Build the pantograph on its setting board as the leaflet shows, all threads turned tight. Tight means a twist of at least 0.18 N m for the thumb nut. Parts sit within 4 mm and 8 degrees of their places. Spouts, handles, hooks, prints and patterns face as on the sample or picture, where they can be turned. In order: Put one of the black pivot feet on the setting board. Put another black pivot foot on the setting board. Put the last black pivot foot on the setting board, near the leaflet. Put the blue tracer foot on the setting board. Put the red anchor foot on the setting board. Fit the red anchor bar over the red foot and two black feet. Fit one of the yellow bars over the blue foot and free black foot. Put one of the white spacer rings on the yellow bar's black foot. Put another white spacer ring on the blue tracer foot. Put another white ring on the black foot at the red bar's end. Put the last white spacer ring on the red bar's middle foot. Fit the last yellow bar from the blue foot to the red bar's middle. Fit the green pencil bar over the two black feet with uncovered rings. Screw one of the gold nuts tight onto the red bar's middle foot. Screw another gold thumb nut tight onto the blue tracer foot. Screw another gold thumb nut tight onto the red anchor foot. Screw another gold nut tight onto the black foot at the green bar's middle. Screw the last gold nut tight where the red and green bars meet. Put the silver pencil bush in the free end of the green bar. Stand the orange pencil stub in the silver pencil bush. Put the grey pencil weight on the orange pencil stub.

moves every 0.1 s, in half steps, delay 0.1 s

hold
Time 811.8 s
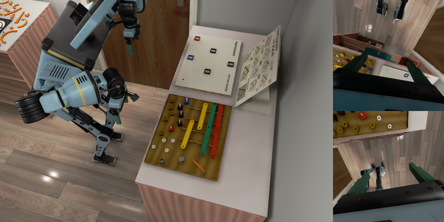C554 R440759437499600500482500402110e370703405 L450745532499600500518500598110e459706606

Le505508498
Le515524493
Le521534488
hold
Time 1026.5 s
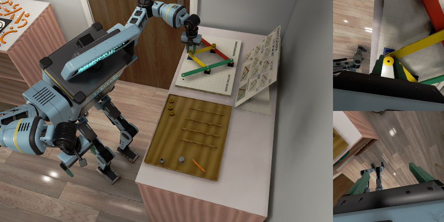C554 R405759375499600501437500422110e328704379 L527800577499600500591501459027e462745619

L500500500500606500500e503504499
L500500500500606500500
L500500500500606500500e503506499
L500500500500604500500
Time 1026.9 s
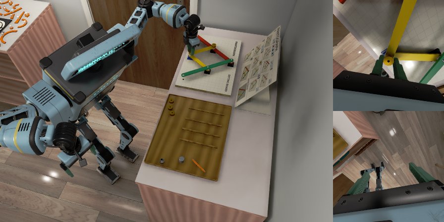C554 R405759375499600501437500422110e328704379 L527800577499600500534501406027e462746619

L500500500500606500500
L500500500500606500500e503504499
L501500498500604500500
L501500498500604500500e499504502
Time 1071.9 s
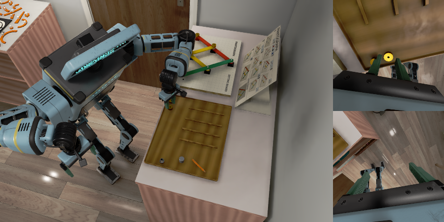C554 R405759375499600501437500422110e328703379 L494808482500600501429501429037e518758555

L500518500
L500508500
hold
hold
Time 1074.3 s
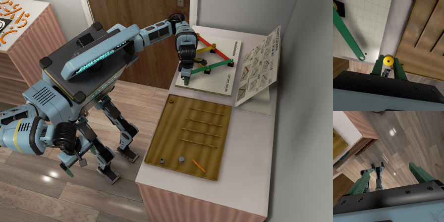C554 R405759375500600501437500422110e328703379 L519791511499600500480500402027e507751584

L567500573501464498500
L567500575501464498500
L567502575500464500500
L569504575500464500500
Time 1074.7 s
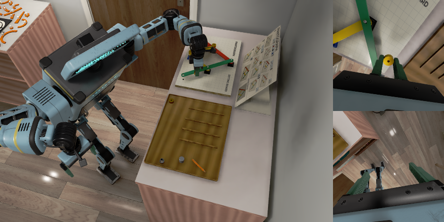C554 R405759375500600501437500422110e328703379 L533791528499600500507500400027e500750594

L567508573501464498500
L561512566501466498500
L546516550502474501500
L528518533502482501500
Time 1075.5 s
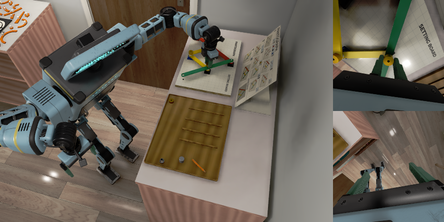C554 R405759375499600501437500422110e328703379 L550796546499600500539501408027e495750599

hold
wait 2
L500502500
L500506500
L500512500
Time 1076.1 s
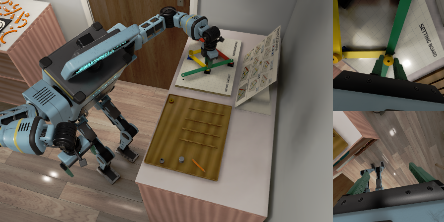C554 R405759375499600501437500422110e328703379 L550797546499600500538501408027e495750599

L500514500
hold
L500502500
hold
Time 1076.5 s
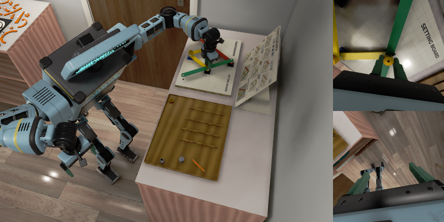C554 R405759375499600501437500422110e328703379 L550799546499600500538501408027e495750599

hold
L500500500500546500505
L500500500500592500500
L500500500500610500500
L500500500500610500500
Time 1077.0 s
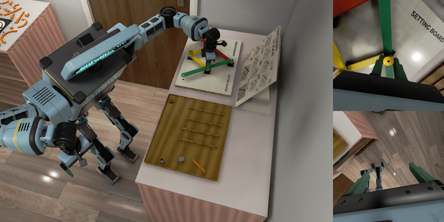C554 R405759375499600501437500422110e328703379 L550799546500600500496500400027e495750599

L500500500500610500500
L500500500500610500500
L500500500500610500500
L500500500500610500500
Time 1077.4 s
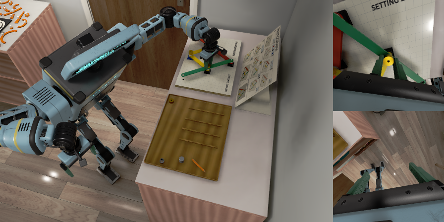C554 R405759375499600501437500422110e328703379 L550799546499600500423500436027e495751599

L500500500500610500500
L500500500500610500500
L500500500500610500500
L500500500500610500500
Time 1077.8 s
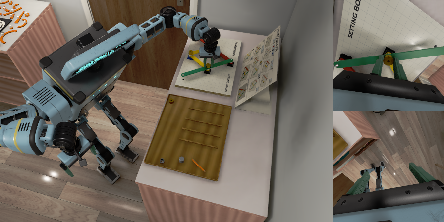C554 R405759375499600501437500422110e328703379 L550799546499600500401499513027e495751599

L500500500500612500500
L500500500500610500500
L500500500500610500500
L500500500500610500500
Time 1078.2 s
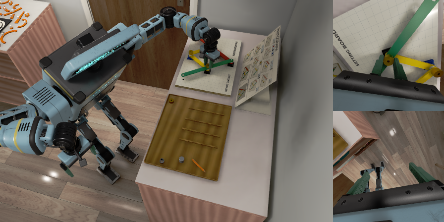C554 R405759375499600501437500422110e328703379 L550799546499600500443499582027e495751599

L500500500500610500500
L500500500501610498500
L500500500501610498500
L500500500500604500500
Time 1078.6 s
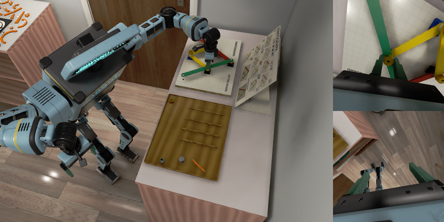C554 R405759375499600501437500422110e328703379 L550799546499600501522500598027e495751599

L500500500500564500500
L500500500500524500500
hold
hold
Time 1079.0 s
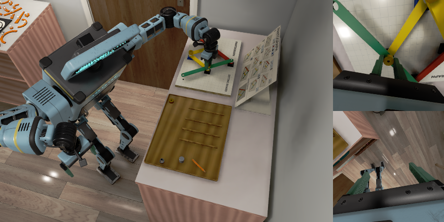C554 R405759375499600501437500422110e328703379 L550799546499600500558500581027e495751599

L500500500500496500510
L500500500500486500508
L500500500500450500500
L500500500500412500500
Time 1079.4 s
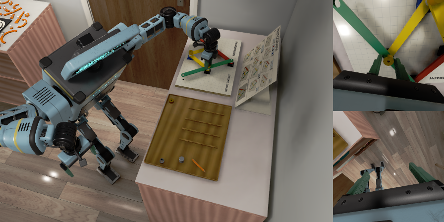C554 R405759375499600501437500422110e328703379 L550799546499600501550500586035e495751599

L500502500500396500500
L500502500500394500500
L500500500500392500500
L500498500500392500500
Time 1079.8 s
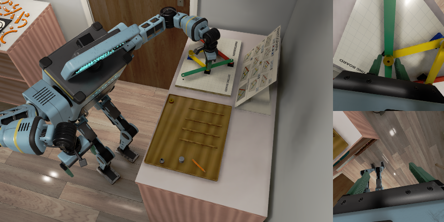C554 R405759375499600501437500422110e328703379 L550799546499600501476499597035e495751599

L500500500500394500500
L498500499500392500500
L500500500500392500500
L500500500500392500500
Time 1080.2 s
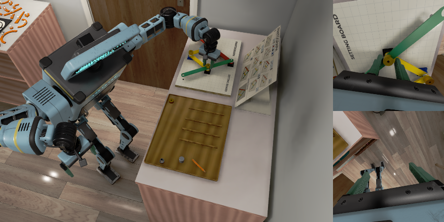C554 R405759375499600501437500422110e328703379 L550799546499600501413499550035e495751599

L500500500500394500500
L500500500500392500500
L500500500500392500500
L500500500500394500500
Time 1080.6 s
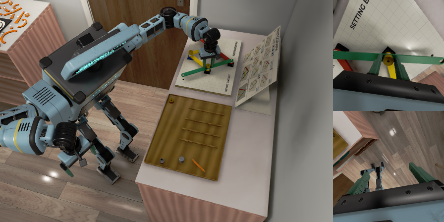C554 R405759375499600501437500422110e328703379 L550799546499600501404499472035e495751599

L500500500500394500500
L500500500500394500500
L500500500500392500500
L500500500500392500500
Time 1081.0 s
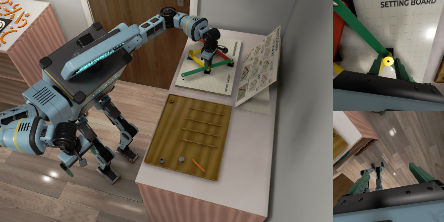C554 R405759375499600501437500422110e328703379 L550799546499600500454500411035e495751599

L500500500500394500500
L500500500500394500500
L500500500500394500500
L500500500502394501500
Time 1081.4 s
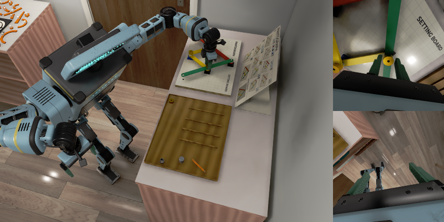C554 R405759375499600501437500422110e328703379 L550799546499600500532500405035e495751599

L500500500502392501500
L500500500500392500500
L500500500500394500500
L500500500500392500500
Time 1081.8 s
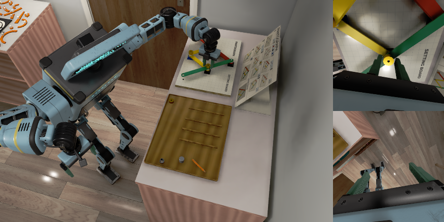C554 R405759375499600501437500422110e328703379 L550799546499600500590501457035e495751599

L500500500500394500500
L500500500500400500488
L500500500500428500500
L500500500500468500500
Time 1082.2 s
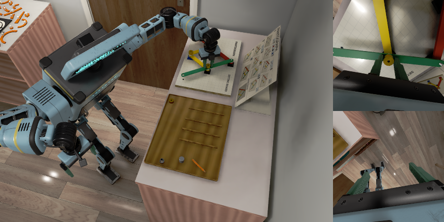C554 R405759375499600501437500422110e328703379 L550799546499600501595501531027e495751599

L500500500500528500500
L500500500500582500500
L500500500500606500500
L500500500500610500500
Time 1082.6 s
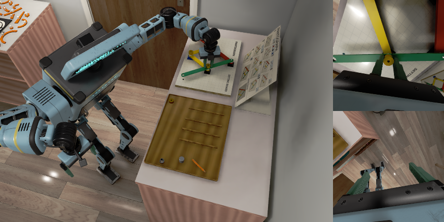C554 R405759375499600501437500422110e328703379 L550799546499600501600501500027e495751599

L500500500500610500500
L500500500500610500500
L500500500500608500500
L500500500500608500500
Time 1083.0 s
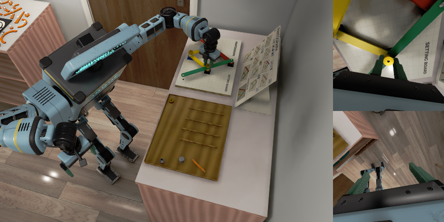C554 R405759375499600501437500422110e328703379 L550799546499600501568501426027e495751599

L500500500500610500500
L500500500500610500500
L500500500500610500500
L500500500500608500500
